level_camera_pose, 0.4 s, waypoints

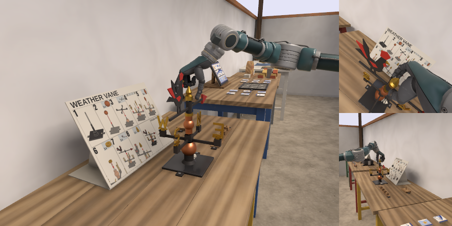R 64 171 797, -6 98 -19, -96 -1 27, 37, tips 14 21 124, 24 73 126, 6 73 125, -10 40 61, -21 39 55. Base. Camera 429, -1 28 96, 100 2 0
R516543449494598481404499527037t500500500i500500500m500500500r500500500l500500500 B500500500

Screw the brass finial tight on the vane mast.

R516543450508598482408500460038t501499500r500500504l500500502
